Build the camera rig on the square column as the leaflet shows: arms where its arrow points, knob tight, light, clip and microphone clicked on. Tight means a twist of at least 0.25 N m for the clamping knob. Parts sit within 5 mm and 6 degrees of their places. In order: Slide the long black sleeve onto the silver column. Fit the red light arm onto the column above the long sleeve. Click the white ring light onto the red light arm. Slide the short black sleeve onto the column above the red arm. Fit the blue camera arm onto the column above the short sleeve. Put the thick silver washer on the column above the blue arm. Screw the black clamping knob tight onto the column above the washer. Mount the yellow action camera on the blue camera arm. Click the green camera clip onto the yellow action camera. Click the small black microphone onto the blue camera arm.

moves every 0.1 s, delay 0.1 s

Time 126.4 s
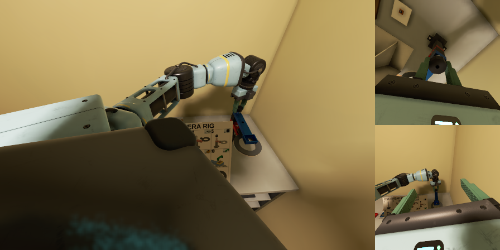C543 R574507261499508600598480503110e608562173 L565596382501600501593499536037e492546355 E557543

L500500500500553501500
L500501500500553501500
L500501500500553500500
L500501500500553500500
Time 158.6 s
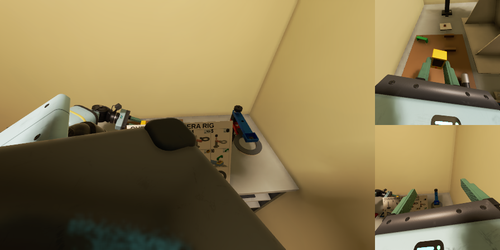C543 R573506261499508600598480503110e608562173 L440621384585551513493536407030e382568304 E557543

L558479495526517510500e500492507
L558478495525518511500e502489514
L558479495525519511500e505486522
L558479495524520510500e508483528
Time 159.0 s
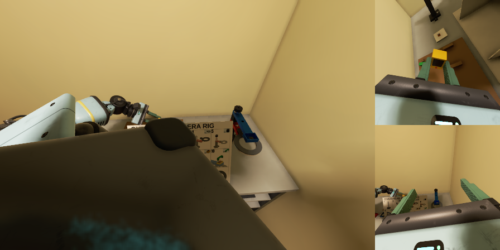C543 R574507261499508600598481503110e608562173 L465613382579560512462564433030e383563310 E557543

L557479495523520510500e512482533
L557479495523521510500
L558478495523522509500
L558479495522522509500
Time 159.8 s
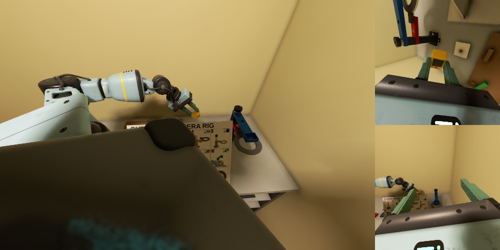C543 R573506261499508600598480503110e608562173 L512595377567574509426565515030e402549340 E557543

L557479496519524509500
L557478495519525509500e558483531
L557478495518526509500e561479525
L556478495517527508500
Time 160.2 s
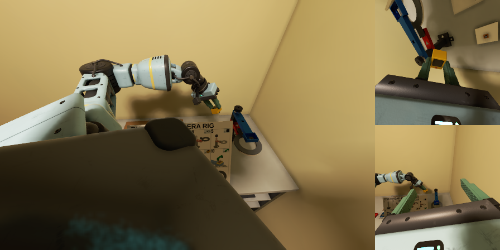C543 R574506261499508600598480503110e608562173 L537586375559580507432545558030e426543355 E557543

L556482491516528508500
L553484485516527508500
L544493471515526508500
L533503457514526507500e542489499
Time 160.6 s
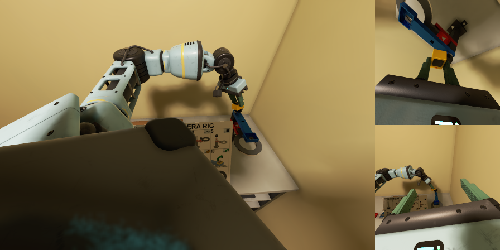C543 R574507261499508600598480503110e608562173 L561578370551586505459519589030e452535361 E557543

L519514447511522506500e528493498
L508520444508517504500e520497498
L502520452505513503500e515498498
L501520462503510503500
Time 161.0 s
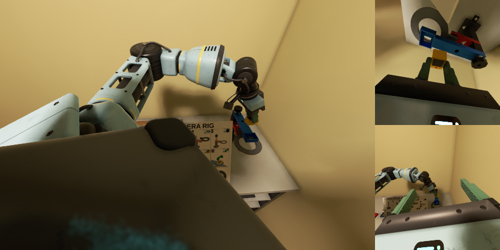C543 R574506261499508600598480503110e608562173 L568585348545589504487502599030e467531360 E557543

L501518478502505502500
L500517491
L499509499
L500502501
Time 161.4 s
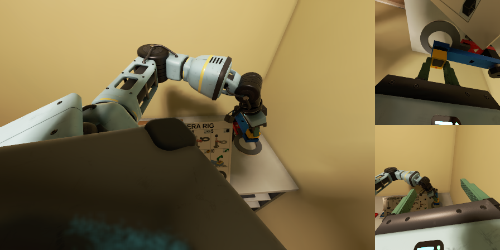C543 R574507261499508600598481503110e608562173 L568592339543590504493499600030e471532360 E557543

hold
hold
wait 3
L500501500
L500503500
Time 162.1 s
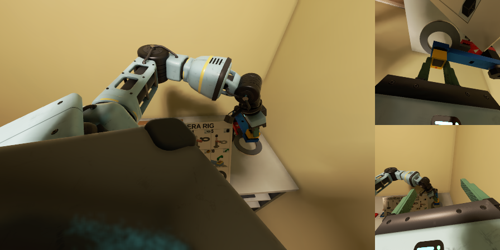C543 R574507261499508600598480503110e608562173 L569592340543590504493499600030e471533360 E557543

L500505500501500499500
L500505500
L500506500500500500500
L500508500
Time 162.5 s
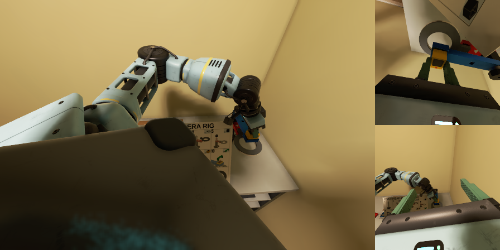C543 R574507261499508600598480503110e608562173 L569594340544590505493498600030e471533360 E557543

L501499500500500500500
hold
hold
hold
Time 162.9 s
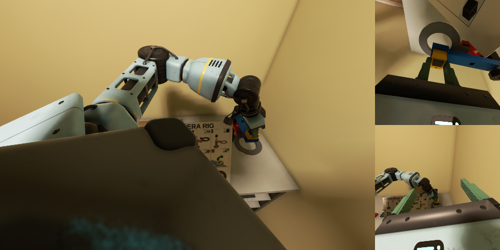C543 R574506261499508600598480503110e608562173 L569594340543590505493498600030e472534360 E557543

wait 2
L501497500
L501495500500500500500
hold
L500499500
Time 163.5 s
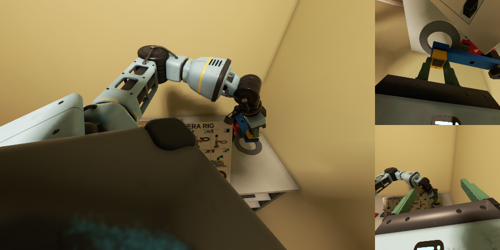C543 R574507261499508600598480503110e608562173 L569593340544590504493498600030e471533360 E557543

hold
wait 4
L500501500
L500503500
L500503501
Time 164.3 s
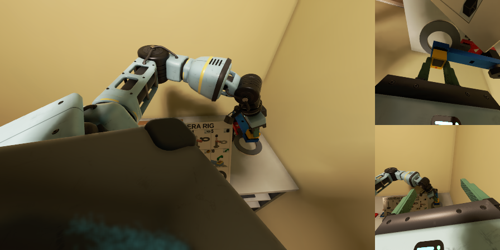C543 R574507261499508600598480503110e608562173 L569593340544590504493498600030e471533360 E557543

L500503501
hold
hold
hold
hold
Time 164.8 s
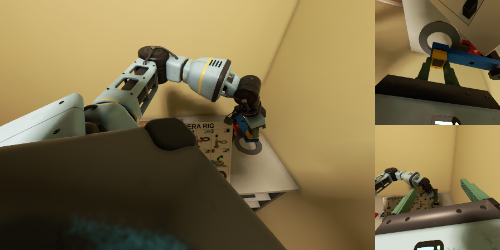C543 R574507261499508600598480503110e608562173 L569593340544590505493498600030e472534360 E557543

L501502500
L501503500
hold
L501504500
hold
L501504500499500501500
L501504499
L501503500
hold
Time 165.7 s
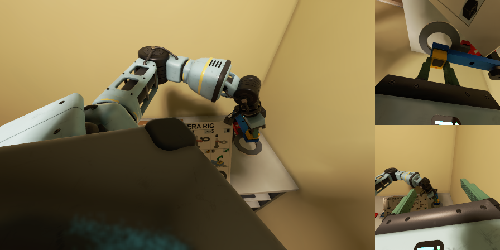C543 R574507261499508600598480503110e608562173 L569594340544590505493498600030e472534360 E557543

L500501501
L500500501
L500502500
L500503500
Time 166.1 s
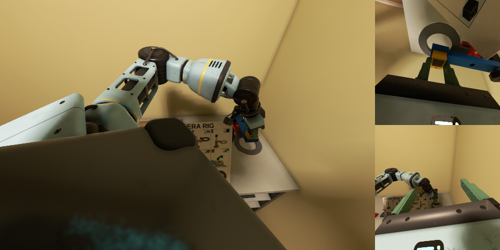C543 R574506261499508600598480503110e608562173 L569595340543590504493499600030e471534360 E557543

L500504500
L500504500
L500504500499500500500
L500504500
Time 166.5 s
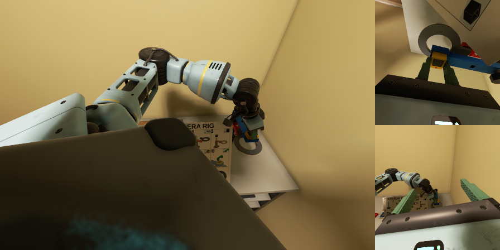C543 R574506261499508600598480503110e608562173 L569596340543590504493499600030e472535360 E557543

L500504500
L500505500500500501500
L500506500
hold
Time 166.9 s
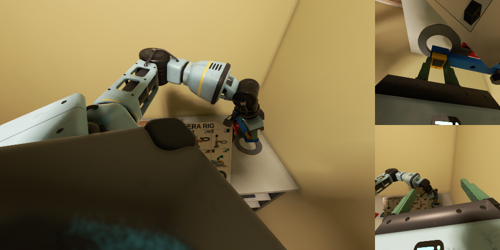C543 R574507261499508600598480503110e608562173 L569597340543590504493499600030e472535360 E557543

L499505500
hold
L499504500500501501500
L500500500500500500500
hold
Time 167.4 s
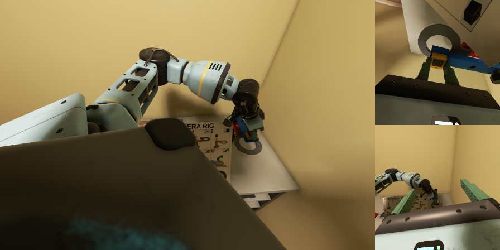C543 R574507261499508600598481503110e608562173 L569596340543590504494498600030e472535360 E557543

hold
R500500500
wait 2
L500501500
L500502500
hold
L500502501500500500517
hold
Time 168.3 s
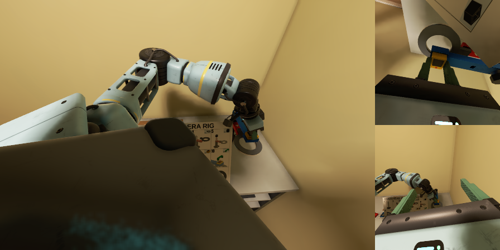C543 R574507261499508600598480503110e608562173 L569596340543590504493499600030e472535360 E557543

hold
hold
hold
hold
L499492499
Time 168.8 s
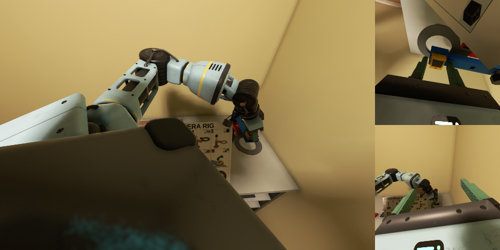C543 R574507261499508600598480503110e608562173 L569597340543590504493499600047e472535360 E557543

L497484501500499500500
L493476507498493501500
L489474515495487503533
L487481524492480505500
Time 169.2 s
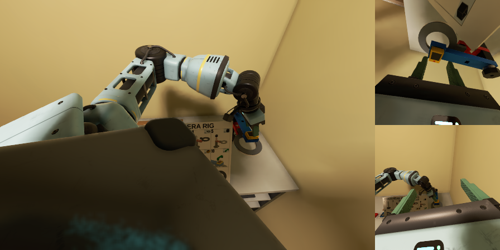C543 R574507261499508600598480503110e608562173 L566589342542591505486501599048e470533360 E557543

L486490532490473507500
L484495534489470507500e494496500
L483497533491470507500e493496500
L478502532492470507500e493497500
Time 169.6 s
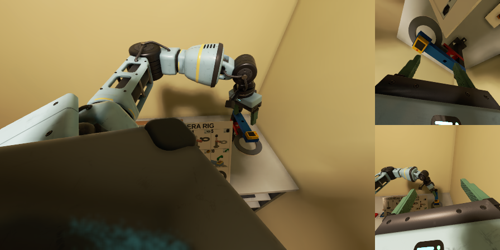C543 R574507261499508600598481503110e608562173 L560584355531595506449512585080e466531360 E557543

L472508530493469507500
L466515527494469507500
L461521525495469507500
L459523524496470506500
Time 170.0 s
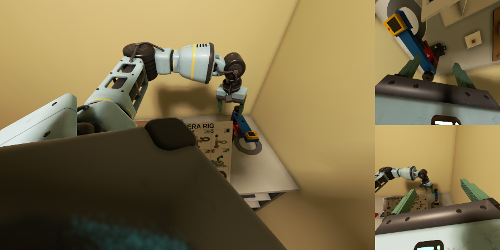C543 R574507261499508600598480503110e608562173 L547589368518598507415512551080e461532361 E557543

L458523524497469506500
L459523524498469507500
L459523524499469507500
L458523524500469506500
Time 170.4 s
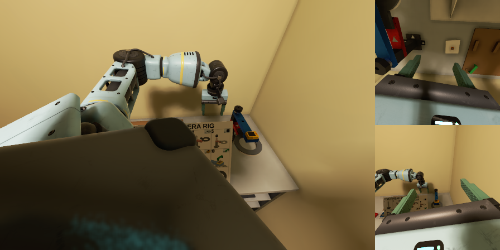C543 R574507261499508600598480503110e608562173 L529599379505600508400505507080e451536361 E557543

L458522524501469506500
L458522525502468506500e485505498
L459523524503469506500e487504498
L459522524504469506500
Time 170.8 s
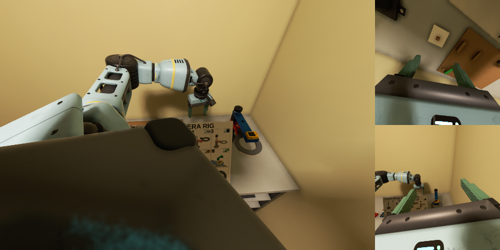C543 R574507261499508600598480503110e608562173 L511609389493599509408497460080e443539360 E557543

L458522524505469506500
L458523524506469506500
L458523524507469506500
L461521523508471505500
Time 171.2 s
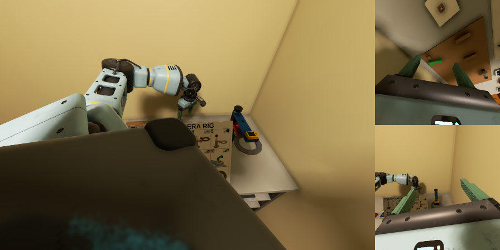C543 R574506261499508600598480503110e608562173 L490620401478597510441495419080e438543359 E557543

L464519522508473505500
L473514516506480504500
L483509510505488503500
L492504504503495501500
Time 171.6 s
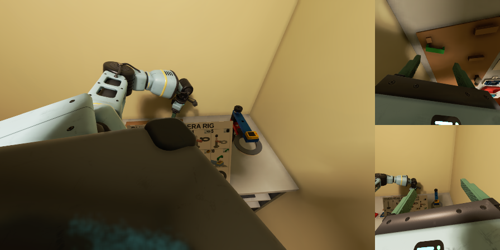C543 R574506261499508600598480503110e608562173 L479626408470595510467500406080e437545359 E557543

hold
L500500500500500500500
hold
hold
